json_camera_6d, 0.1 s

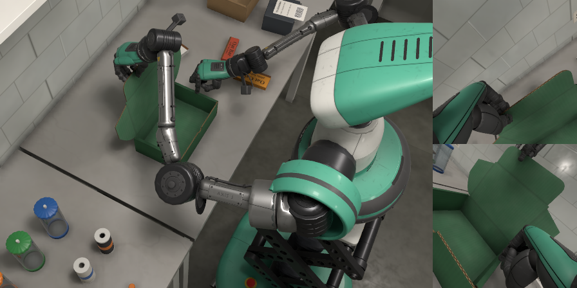R -58 -170 1539, -40 46 79, -91 -24 -32, 0, tips 21 44 81, 17 47 124, 6 44 75, -10 40 66, -22 39 60. L -219 -195 1314, -7 51 86, 88 44 -19, 0, tips 15 -39 124, 21 -50 126, 3 -51 124, -12 -51 122, -28 -51 109. Base. Camera 1321, 6 -52 -85
{"right": {"position": [-0.058, -0.170, 1.539], "rotation": [-0.042, 0.854, -0.519, -0.914, -0.243, -0.325], "gripper": 0.000, "thumb": [0.021, 0.044, 0.081], "index": [0.017, 0.047, 0.124], "middle": [0.006, 0.044, 0.075], "ring": [-0.010, 0.040, 0.066], "little": [-0.022, 0.039, 0.060]}, "left": {"position": [-0.219, -0.195, 1.314], "rotation": [0.469, -0.739, 0.483, 0.880, 0.436, -0.188], "gripper": 0.000, "thumb": [0.015, -0.039, 0.124], "index": [0.021, -0.050, 0.126], "middle": [0.003, -0.051, 0.124], "ring": [-0.012, -0.051, 0.122], "little": [-0.028, -0.051, 0.109]}, "base": [0.000, 0.000, 0.000]}

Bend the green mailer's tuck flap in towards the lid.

{"right": {"position": [-0.058, -0.167, 1.546], "rotation": [-0.046, 0.853, -0.520, -0.918, -0.240, -0.314], "gripper": 0.000, "thumb": [0.021, 0.044, 0.081], "index": [0.017, 0.048, 0.124], "middle": [0.007, 0.044, 0.075], "ring": [-0.010, 0.040, 0.067], "little": [-0.022, 0.039, 0.060]}, "left": {"position": [-0.210, -0.189, 1.314], "rotation": [0.462, -0.745, 0.482, 0.867, 0.492, -0.070], "gripper": 0.000, "thumb": [0.020, -0.076, 0.104], "index": [0.018, -0.029, 0.115], "middle": [0.004, -0.044, 0.120], "ring": [-0.011, -0.047, 0.120], "little": [-0.027, -0.048, 0.108]}, "base": [0.000, 0.000, 0.000]}
